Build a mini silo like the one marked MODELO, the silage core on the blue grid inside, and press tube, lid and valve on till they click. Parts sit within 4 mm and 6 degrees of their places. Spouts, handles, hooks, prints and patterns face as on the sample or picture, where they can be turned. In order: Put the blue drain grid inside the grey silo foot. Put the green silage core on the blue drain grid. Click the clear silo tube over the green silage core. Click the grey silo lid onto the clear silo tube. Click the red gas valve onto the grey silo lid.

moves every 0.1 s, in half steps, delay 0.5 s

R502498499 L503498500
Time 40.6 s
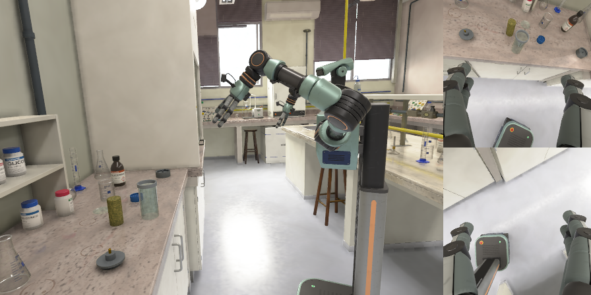C511 R594550690461590518541499591126t500425646i512574647m488574647e693513693 L496517499434573516500479598126t500575645i512426647m488426647e589514448

hold
R503502498497500500500
R505506494495500496500
R506510491492502496500
R509514486488504494500
R510518480484504492500
R511520477482504489500
R514522472478504486500
R515522467475506486500
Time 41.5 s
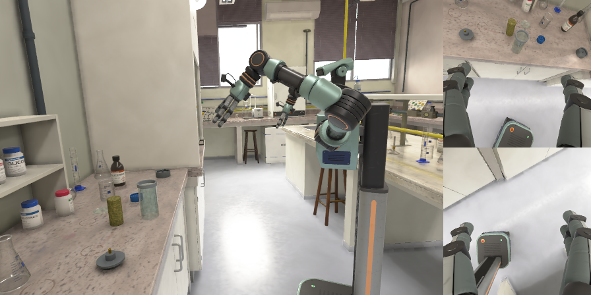C511 R594552689463592514542502591126t500425646i512574647m488574647e693512692 L496517499434573516500479598126t500575645i512426647m488426647e589513448

R516524464471508484500
R518524460470510482500
R520522456468510479500
R519518452464510477500
R520514449461512477500
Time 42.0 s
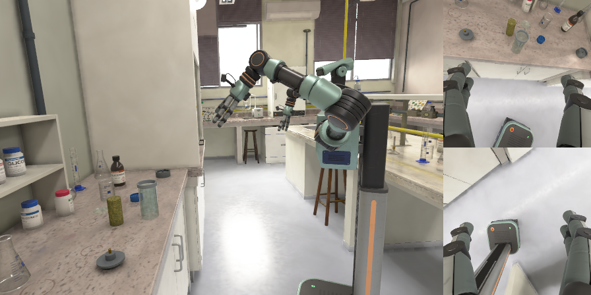C511 R597558682473596499546514588126t500425646i512574647m488574647e691511693 L496517499434573516500479598126t500575645i512426647m488426647e589513448

R519510444460516475500
R518504443457518472500
R513498443456518470500
R509492444456518470500
R504486445455522468500
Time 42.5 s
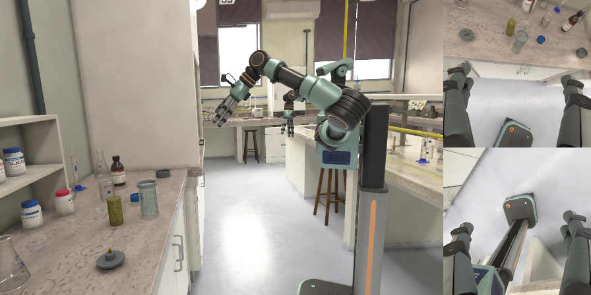C511 R602563669491595470559529576126t500425646i512574647m488574647e687507693 L496517499434573516500479598126t500575645i512426647m488426647e589513448

R498480447454524467500 L503498498
R492474451451524466500
R484468457450526465500
R474466464450528462500
R464466471452530461500
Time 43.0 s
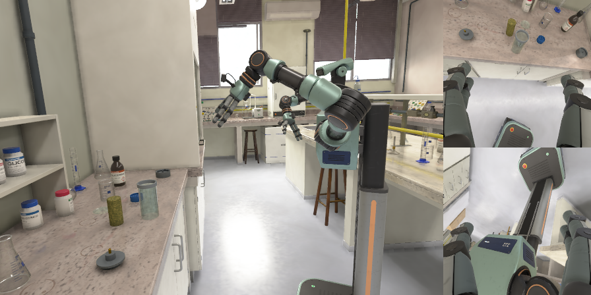C511 R605562653506576435580535549126t500425646i512574647m488574647e679503694 L495517499434573516500479598126t500575645i512426647m488426647e589513448

R456466480452530461500
R449468488451532464500
R442472498453534462500
R434478508452534461500
R433482514451532464500 L503498500
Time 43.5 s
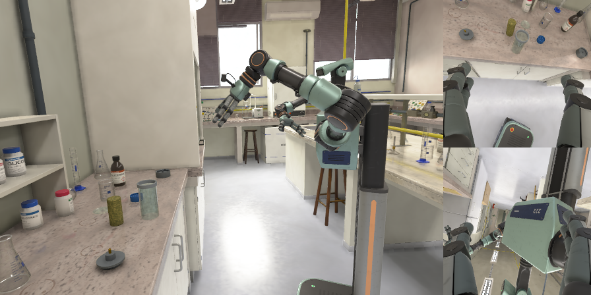C511 R599554642506537407597518513126t500425646i512574647m488574647e668500695 L496517499434573516500479598126t500575645i512426647m488426647e589514448

R438484513452530468500
R448482510450528472500
R459480508448526476500
R461482511448526479500
R461492518453528480500
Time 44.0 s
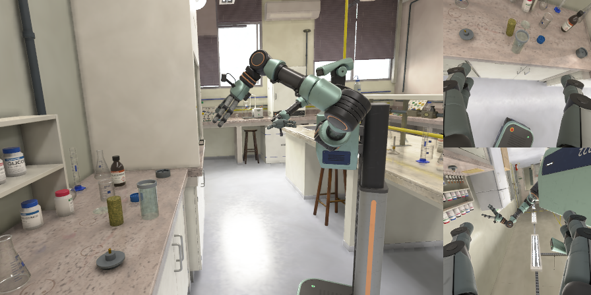C511 R581546641482495402597482484126t500425646i512574647m488574647e656501697 L496517499434573516500479598126t500575645i512426647m488426647e589514448

R462502525456530480500
R462510533458532479500
R464520539461534477500
R468530541464534477500
R474538543466532477500
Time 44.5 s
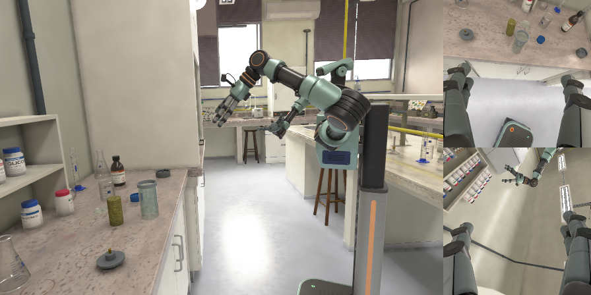C511 R567542646452458423582448477126t500425646i512574647m488574647e646505699 L496517499434573516500479598126t500575645i512426647m488426647e589514448

R477544544471532477500
R483550542474534474500
R489554540477532475500
R495556541478532476500
R501558539481530477500
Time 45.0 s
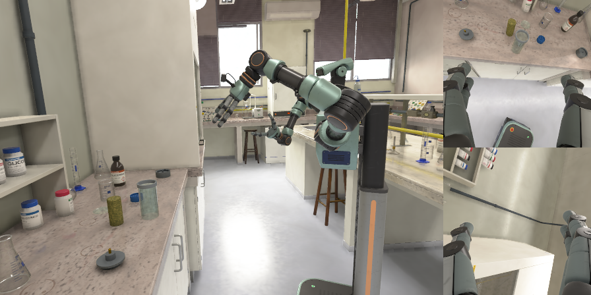C511 R557548657426450455564426477126t500425646i512574647m488574647e639509700 L496517499434573516500479598126t500575645i512426647m488426647e589514448

R505556534486528478500
R508556531486526478500
R513554528489524478500
R516550525490522480500
R516544523493520483500
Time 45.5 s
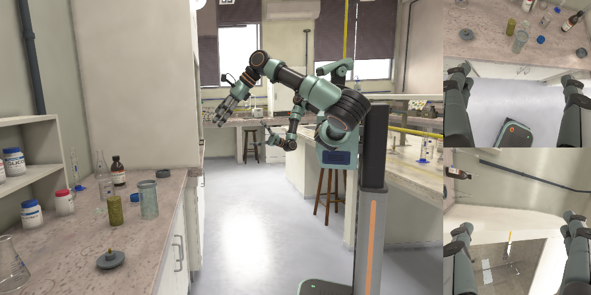C511 R554563668408463490538410479126t500425646i512574647m488574647e633514700 L496517499434573516500479598126t500575645i512426647m488426647e589514448

R516540518494518485500
R516534515495514486500
R514528512496512488500
R513522511497510490500
R512516506497508492500
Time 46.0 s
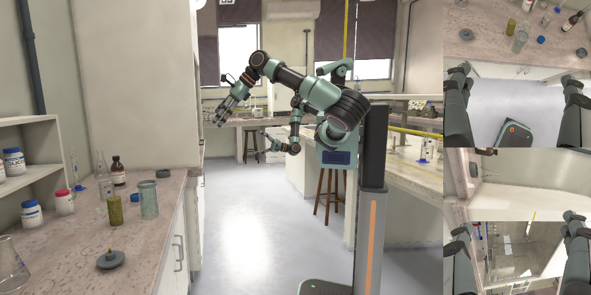C511 R556578676403481513516403482126t500425646i512574647m488574647e629518701 L496517499434573516500479598126t500575645i512426647m488426647e589514448

R509510506
R505504504499502498500
hold
hold
R502498499
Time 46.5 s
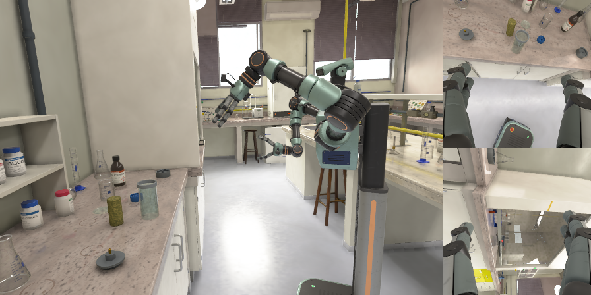C511 R559586680403492524504401485126t500425646i512574647m488574647e627520700 L496517499434573516500479598126t500575645i512426647m488426647e589514448

hold
R502498499498498501500t500507500i500494500m500494500
R500494497494496502500t500512500i500488500m500488500
R498488497488492504500t500511500i500489500m500489500
R495482496480486507500t500509499i500490499m500490499
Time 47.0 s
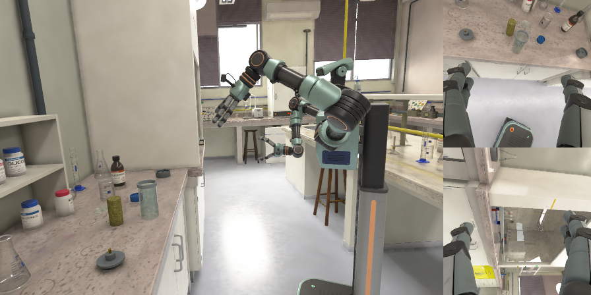C511 R560587680403493525503401485126t500425646i512574647m488574647e627520701 L496517499434573516500479598126t500575645i512426647m488426647e589514448

R493476493477482509500t500507500i500489500m500489500
R495474489473478510500t500506500i500489500m500489500
R495472486473476510500t500506500i500490500m500490500
R497470485474474509500t500506500i500496500m500496500
R499470481476472508500t500507500i500497500m500497500
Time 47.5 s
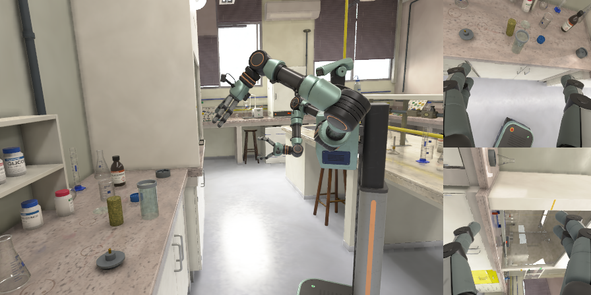C511 R558585679402492520507400494105t500438646i512560647m488560647e633520703 L495517499434573516500479598126t500575645i512426647m488426647e589514448

R502472479476470505500t500503501i500494500m500494500
R504476478478470504500t500498500i500499500m500499500
R505480479482472503500t500503500
R504486482486476498500t500513499i500492500m500492500
R502494486489480495500t500502499i500501500m500501500
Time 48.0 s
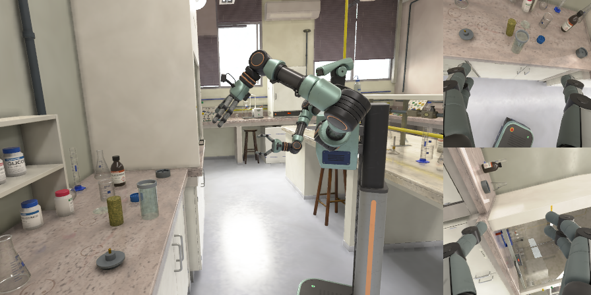C511 R557577675401487500513403521084t500448646i512549647m488549647e655525707 L495517499434573516500479598126t500575645i512426647m488426647e589514448

R503500490491484494500t500499500i500502500m500502500e551568485
R498508494493486490500t500496500e558596478
R491514501493492487500e555618467
R487520509494500485500e534610465
R483522515494506485500
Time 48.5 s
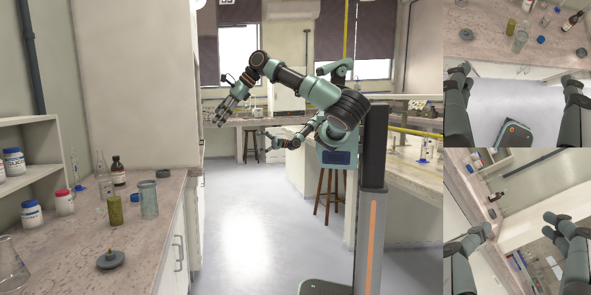C511 R557573670403485480507408538070t500456646i512543647m488543647e677541706 L496517499434573516500479598126t500575645i512426647m488426647e589514448

R479524518493508483500
R473526524491512481500
R470526534487518482500
R469524540484524482500
R470522544482530481500
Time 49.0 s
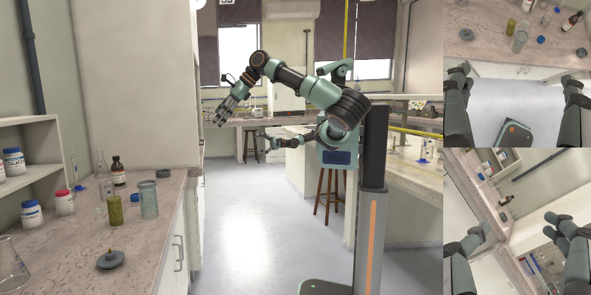C511 R553578671403495477494411545078t500452646i512547647m488547647e688569698 L496517499434573516500479598126t500575645i512426647m488426647e589513448

R471520541481530484500
R473516537481528487500
R477514534479528488500
R482512533477528489500
R484510529476528490500
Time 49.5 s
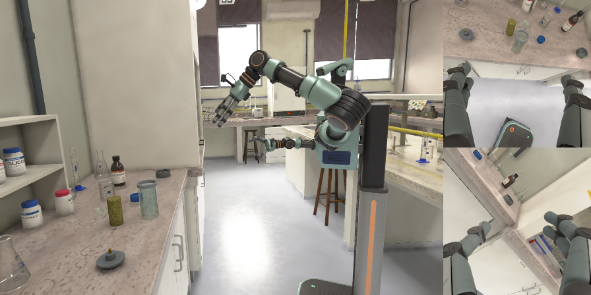C511 R546585680401509494489419557078t500452646i512547647m488547647e682594686 L496517499434573516500479598126t500575645i512426647m488426647e589514448

R484510526476528490500
R488508524477528492500
R490506520475528493500
R492506516474528494500
R492506513474528494500
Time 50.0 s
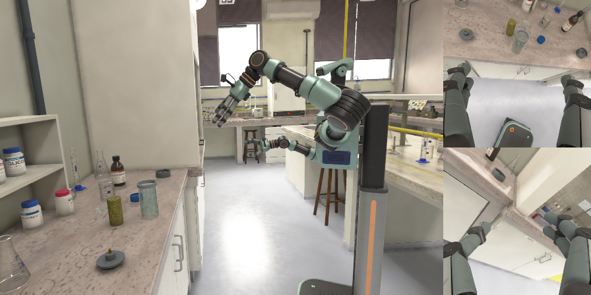C511 R539589690404521517499433574078t500452646i512547647m488547647e668609674 L496517499434573516500479598126t500575645i512426647m488426647e589514448

R494506509474526494500
R496504505472526496500
R497502502472526496500
R498502497475526496500
R500502493473526497500
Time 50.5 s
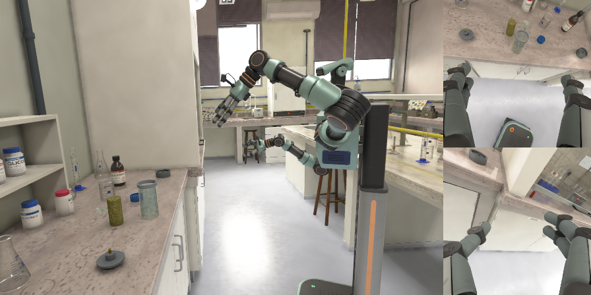C511 R536592696413534535517454587078t500452646i512547647m488547647e652617663 L495517499434573516500479598126t500575645i512426647m488426647e589514448

R501502492473524497500
R503500490476520498500
R503500490482516499500
R503498493489510498500
hold
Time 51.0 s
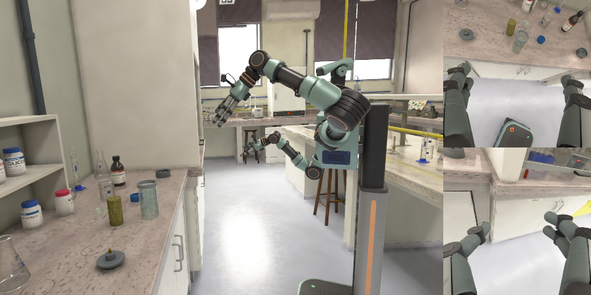C511 R535594696423546544536474590078t500452646i512547647m488547647e637619652 L495517499434573516500479598126t500575645i512426647m488426647e589514448

hold
hold
hold
hold
R504498502
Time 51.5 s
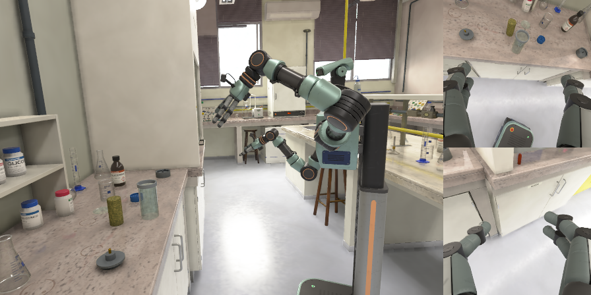C511 R535594694429554546546486587078t500452646i512547647m488547647e629618646 L495517499434573516500479598126t500575645i512426647m488426647e589514448

hold
R504498502
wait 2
B501501501
B504505504
B510511509
B517519514
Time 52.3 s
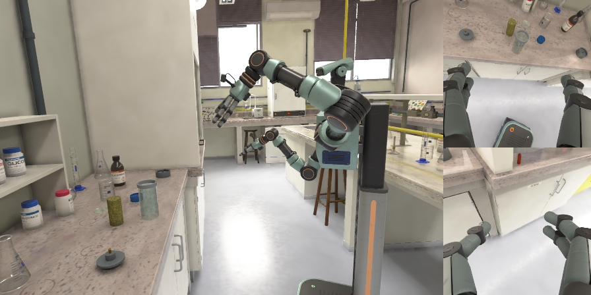C511 R535594694429554546546486588078t500452646i512547647m488547647e629618646 L495517499434573516500479598126t500575645i512426647m488426647e589514448

B524526519
B529532523
B532537527
B536542531
B539545534
B542549537
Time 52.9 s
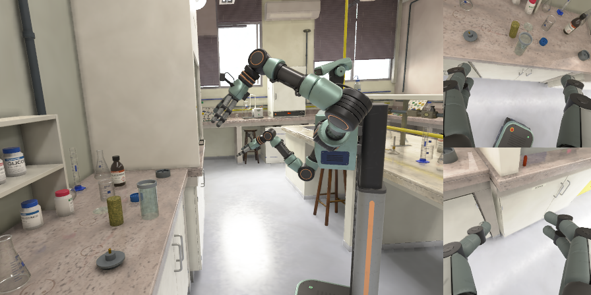C511 R522594686427554543543486589078t500452646i512547647m488547647e617618642 L490516490433573513496479598126t500575645i512426647m488426647e585514442

B544552539
B546554540
B546553539
B545553539
B544551538
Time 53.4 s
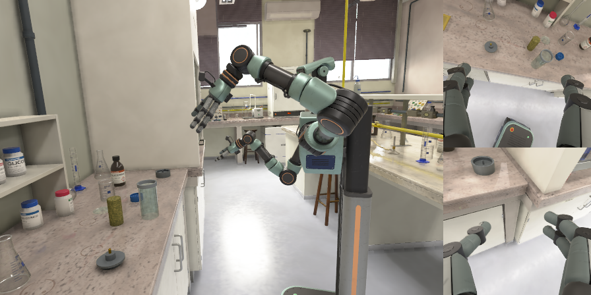C511 R481594656423554534532486594078t500452646i512547647m488547647e581618624 L473517458432573505485479597126t500575645i512426647m488426647e573514422

B541548536
B539545534
B534541530
B531536527
B526529523
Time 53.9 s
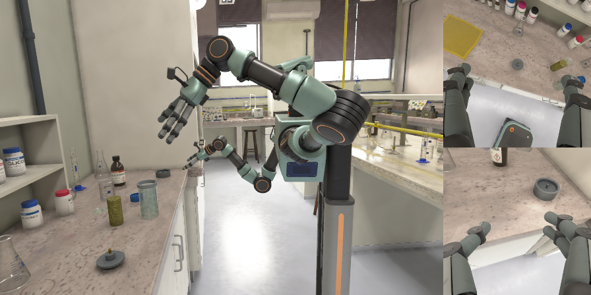C511 R436594613419554523518486597078t500452646i512547647m488547647e540618596 L457517415432573496471479593126t500575645i512426647m488426647e562514395

B521523518
B516518513
B510511508
hold
hold
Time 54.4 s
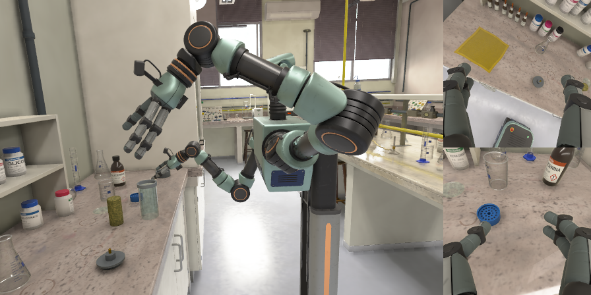C511 R408594576417554514507486599078t500452646i512547647m488547647e513618572 L450517382433573488461478589126t500575645i512426647m488426647e557514374

hold
hold
hold
hold
hold
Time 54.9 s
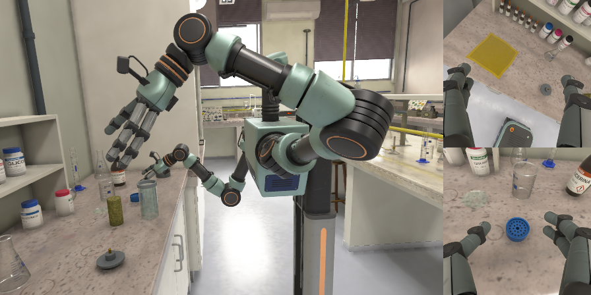C511 R401594567417554511504486599078t500452646i512547647m488547647e507618565 L449517374433573486458479588126t500575645i512426647m488426647e556514369

hold
hold
hold
R497508502
R491520504
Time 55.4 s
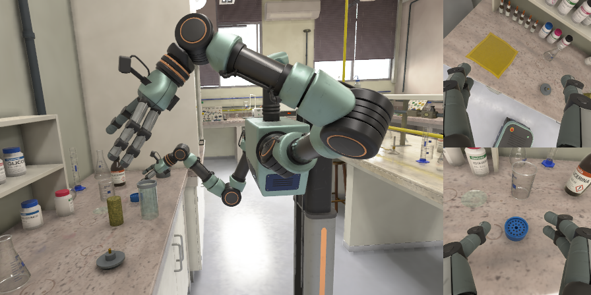C511 R401594567417554511504486599078t500452646i512547647m488547647e507618565 L449517374433573486458479588126t500575645i512426647m488426647e556514369

R484536509
R478546511
R483540510
R490524507498500501500
R495512504
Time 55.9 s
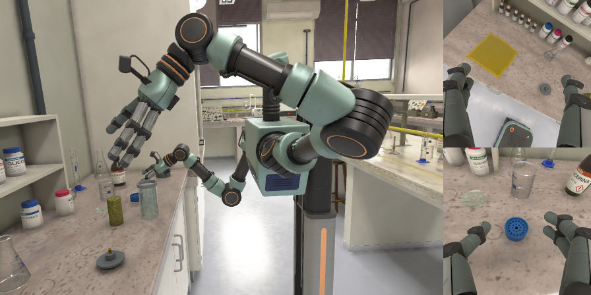C511 R401595567416554511504486599078t500452646i512547647m488547647e507618565 L449517375433573486458479588126t500575645i512426647m488426647e556514369

hold
hold
hold
R497506502
R488514504t500503500i500497500m500497500
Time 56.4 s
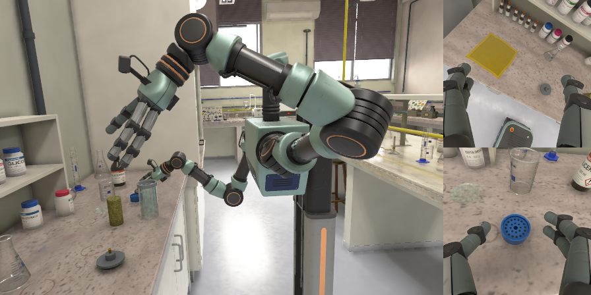C511 R396605569416554511504486599078t500452646i512547647m488547647e510619568 L449517375433573486458479588126t500575645i512426647m488426647e556514369

R481528504499502498500t500508500i500495500m500495500
R478536504t500503500i500497500m500497500
R484532505t500504500i500495500m500495500
R492524503t500504500i500495500m500495500
R500512503i500495500m500495500
Rt500504500i500495500m500495500
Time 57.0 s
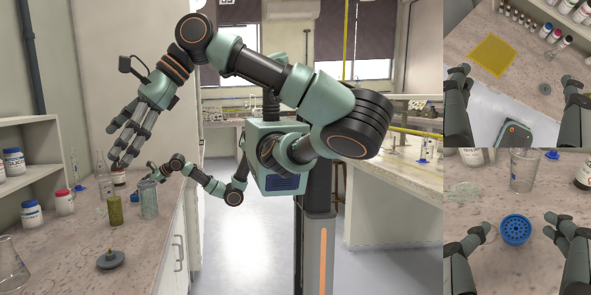C511 R394607570416554511504486599075t500454646i512546647m488546647e509619567 L449517375433573486458479588126t500575645i512426647m488426647e556514369

R502498503t500512498i500490499m500490499
Rt500502500i500498500m500498500
Rt500505499i500497499m500495499
Rt500509498i500495499m500491498
R501496502t500506499i500498499m500494499
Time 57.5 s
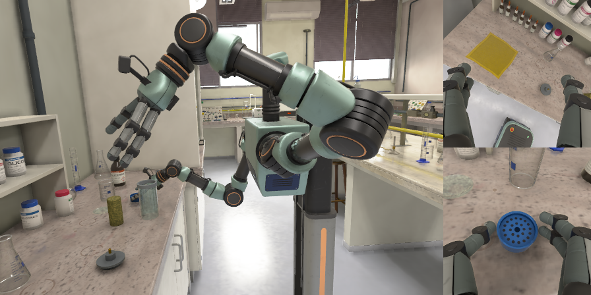C511 R391614570417554511505487599060t500461646i512538647m488538647e510619567 L449517375433573486458479588126t500575645i512426647m488426647e556514369

R501486502t500503500i500501501m500496500
R502476506t500501500i500503501m500496500
R506468528500506500500t500499500i500503501m500497500
R509468553500512500500i500503500
R511474581500518500500m500498500
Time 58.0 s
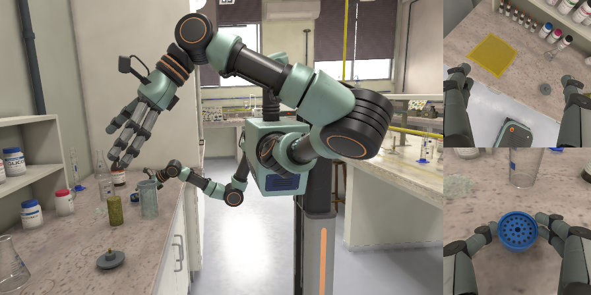C511 R391614570417554511505487599053t500465645i512531646m488537646e510619567 L449517375433573486458479588126t500575645i512426647m488426647e556514369

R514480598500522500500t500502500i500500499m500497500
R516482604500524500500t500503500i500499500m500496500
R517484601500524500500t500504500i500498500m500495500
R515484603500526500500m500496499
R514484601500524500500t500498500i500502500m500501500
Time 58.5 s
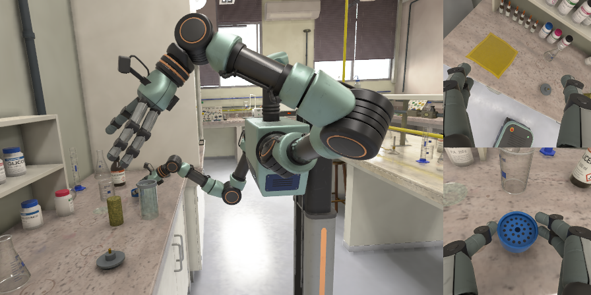C511 R392607580418555518513487598057t500462645i512535647m488537647e507617576 L449517374433573486458479588126t500575645i512426647m488426647e556514369

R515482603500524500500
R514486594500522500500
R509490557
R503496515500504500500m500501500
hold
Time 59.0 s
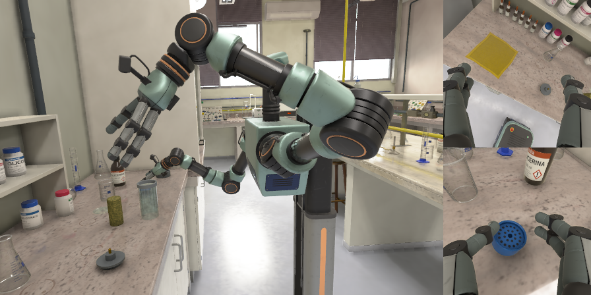C511 R395603606424555534533487594050t500466645i512533646m488533646e509609598 L449517375433573486458479588126t500575645i512426647m488426647e556514369

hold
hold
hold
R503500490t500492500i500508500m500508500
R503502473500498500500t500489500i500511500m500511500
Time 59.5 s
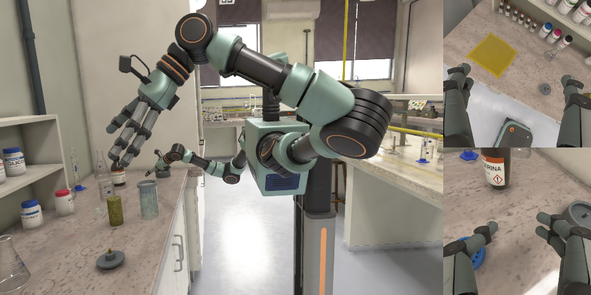C511 R397601621428555543544487589056t500463645i512536646m488536647e510604606 L449517375433573486458479588126t500575645i512426647m488426647e556514369

R506506446501496502500
R506510424501494502500
R507510414501494502500
R506508419500494500500
R505508439500496500500
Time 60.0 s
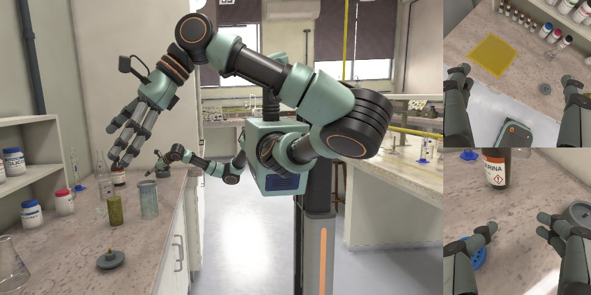C511 R397602619428555543543487589063t500459645i512540646m488540647e509606604 L449517375433573486458479588126t500575645i512426647m488426647e556514369

R504504465
R502502486500498500500
hold
hold
hold
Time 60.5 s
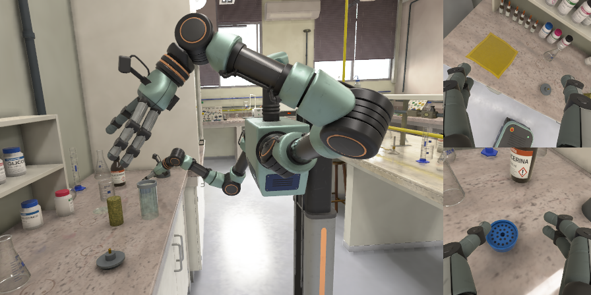C511 R398604599426554540539487591077t500452645i512546646m488546647e508615584 L449517375433573486458479588126t500575645i512426647m488426647e556514369

R496508505
R490516507t500503500i500498500m500498500
R483528510t500506500i500495500m500496500
R478538514t500504500i500496500m500497500
R484536512498500501500t500505500i500495500m500490500
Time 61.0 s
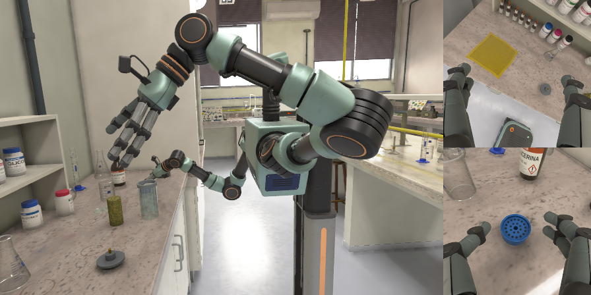C511 R398605596425554539538486592077t500452645i512546646m488546647e508616581 L449517375433573486458479588126t500575645i512426647m488426647e556514369

R494524505t500505500i500495500m500495500
R500512503i500495500m500495500
Rt500505500i500495500m500496500
Rt500508499i500494500m500493499
Rt500520496i500486498m500484497
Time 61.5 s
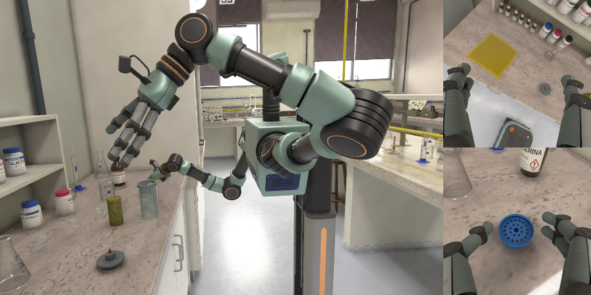C511 R394612598425554539538486591069t500457645i512543646m488543647e509616582 L449517375433573486458479588126t500575645i512426647m488426647e556514369

Rt500526493i500481496m500478495
Rt500518496i500489498m500482497
R501496502t500512498i500497500m500482498
R501488502t500505500i500505502m500485499
R502476503t500503500i500507502m500487499
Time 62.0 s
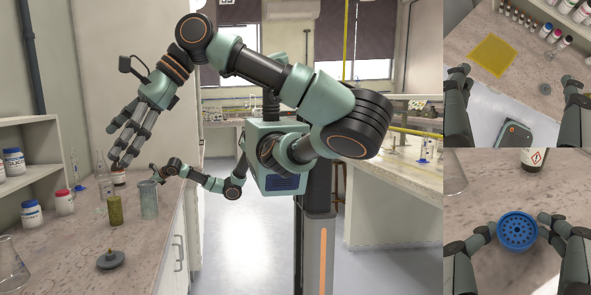C511 R393614598425554539538487592053t500465645i512532646m488537647e509616581 L449517375433573486458479588126t500575645i512426647m488426647e556514369

R505468521501506502500t500502500i500507502m500489499
R508464546500510500500t500502500i500506501m500491499
R513468572500516500500m500492499
R513476589500520500500t500502500i500503500m500493499
R515480595500520500500i500503500
